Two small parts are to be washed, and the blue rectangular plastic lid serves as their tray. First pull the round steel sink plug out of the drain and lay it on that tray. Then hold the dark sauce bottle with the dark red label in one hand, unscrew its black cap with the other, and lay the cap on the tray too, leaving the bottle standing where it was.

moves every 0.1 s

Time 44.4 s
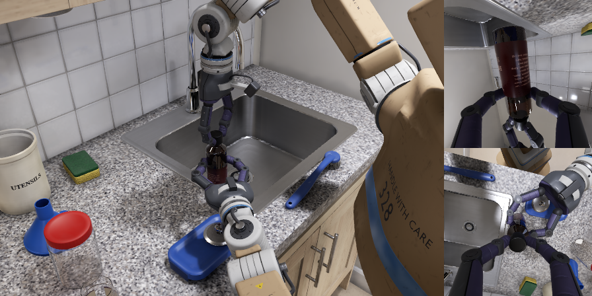C535 R498613427501600500455500411021t500481645i500518646e543533459 L498629426477502597403494477036t500526645i500473647e525613304

R503498499500443500500
R502498499500440500500e498501500
R501498500500438500500
R501498500500437500500
R501498500500438500500e498502500
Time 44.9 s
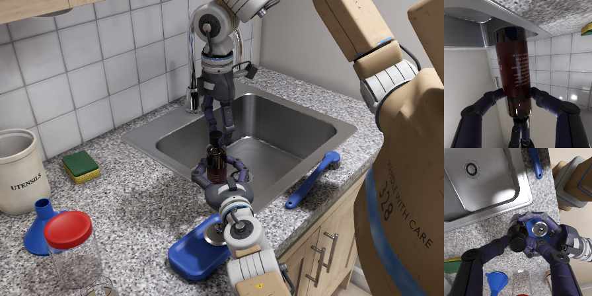C535 R498613428501600500557500418021t500481645i500518646e544533459 L498629426477502597403494477036t500526645i500473647e525613304

R501498500500439500500
R501498500500439500500
R500498500500438501500e498501500
R500498499500438501500
R500498499500438500500
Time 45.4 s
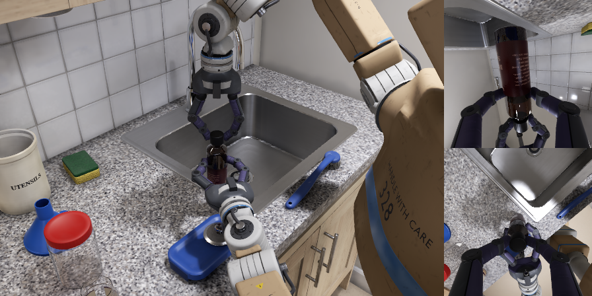C535 R498613428500600500599500512021t500481645i500518646e544533459 L498629426477502597403494477036t500526645i500473647e525613304

R500498499500438500500e497501498
R500498498500439500500
R500498498500437500500
R501498498500438500500e497502499
R501498498500439501500
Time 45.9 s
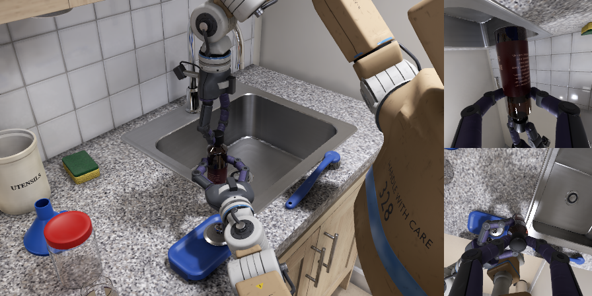C535 R497612428501600500536500593021t500481645i500518646e543532458 L498629426477502597403494477036t500525645i500473647e525613304

R501498498499439500500
R501498498500439500500e497501498
R501498497500438500500
R501498497500440500500
R502496498500451500500
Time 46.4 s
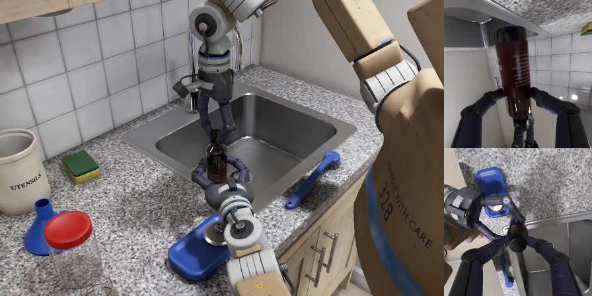C535 R497612427501600500436500577021t500481645i500518646e543532457 L498629426477502597403494477036t500526645i500473647e525613304

R502495498500466500500 Lt500470488
R502495499500482500500e498501500
R501495499500493500500t500528486i500459475e496504502
R501496499t500522490i500466482
Rt500516494i500474489
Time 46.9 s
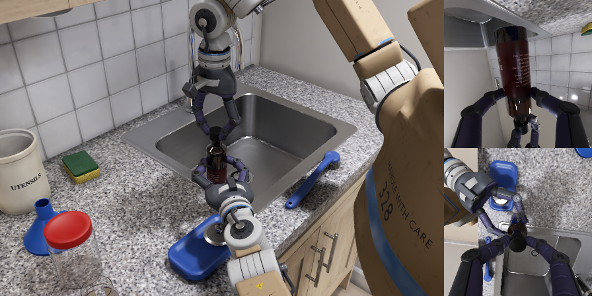C535 R497611427501600500420500560021t500481645i500518646e543532457 L498629426477502597403494477036t500526645i500473647e525613304

Rt500513495i500478491
Rt500514495
R502498499
R502496499
R501492498
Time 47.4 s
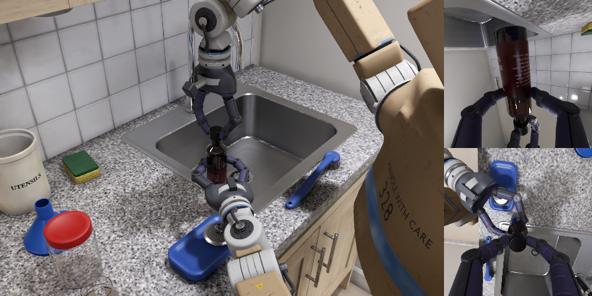C535 R497610427501600500420500560022t500480645i500518646e544532457 L498629426477502597403494477036t500526645i500473647e525613304

R498489496500501500500
R494488492500502500500
R487491485500504500500
R480495477501507499500
R476505469501510499500
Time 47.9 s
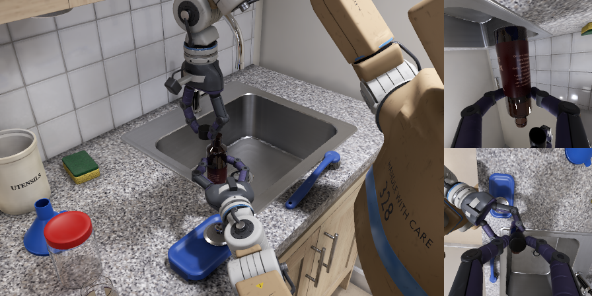C535 R490606420502600501425501566022t500480645i500518646e540530448 L498629426477502597403494477036t500526645i500473647e525613304

R478514463501512499500
R485523461501512499500t500516494i500476489
R494529461502512499500t500520492i500471486
R501536462502513500500t500523490i500467483
R506540463501514500500t500526488i500463479
